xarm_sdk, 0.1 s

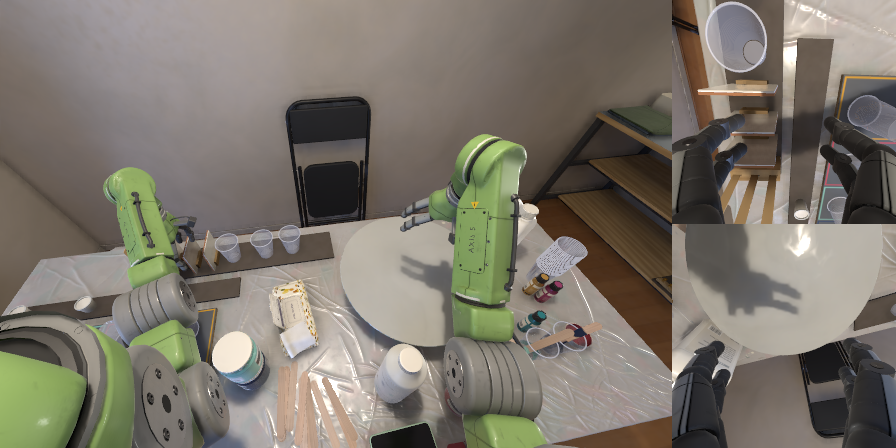R 553 -170 304, 34 2 -94, 0 100 2, 126, tips 18 -74 147, 18 74 147, -18 74 147, -18 -74 147. L 477 526 148, 0 0 -100, -95 -30 0, 87, tips 18 52 146, 18 -51 147, -18 -52 147, -18 52 147. Base. Camera 111 13 777, 65 9 -75, 14 -99 0
right.set_servo_cartesian([553.2, -169.7, 303.7, 179.0, 20.0, 179.8])
right.set_gripper_position(850)
right.move_thumb(18.4, -73.8, 146.7)
right.move_index(18.4, 73.7, 146.7)
right.move_middle(-18.4, 73.7, 146.7)
right.move_ring(-18.4, -73.7, 146.7)
left.set_servo_cartesian([477.3, 526.5, 148.1, 179.9, 0.1, -72.7])
left.set_gripper_position(585)
left.move_thumb(18.4, 51.6, 146.5)
left.move_index(18.4, -51.3, 146.8)
left.move_middle(-18.4, -51.7, 146.6)
left.move_ring(-18.4, 51.9, 146.7)
base.move(0.0, 0.0, 0.0)

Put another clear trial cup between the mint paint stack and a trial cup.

right.set_servo_cartesian([553.2, -169.7, 303.6, 179.0, 20.0, 179.8])
left.set_servo_cartesian([519.0, 487.4, 147.0, 180.1, -0.1, -72.8])
left.move_thumb(18.4, 51.8, 146.5)
left.move_index(18.4, -51.7, 146.8)
left.move_middle(-18.4, -52.0, 146.6)
left.move_ring(-18.4, 52.3, 146.6)
base.move(-0.1, 0.2, 0.0)
